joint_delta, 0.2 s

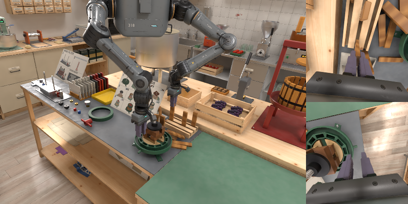R joints 76 8 -122 66 -54 0 -65, 500 -80 181, 0 -1 -100, 61 -80 0, 24. L joints 58 43 -122 120 -48 -46 14, 190 197 159, 1 0 -100, 62 -79 1, 11. Torso joints 747. Base. Camera 1358 -256 817, -86 23 -46, 23 97 5

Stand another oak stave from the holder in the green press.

R501500500501499500500500 L533483540555379513665489 B500500500
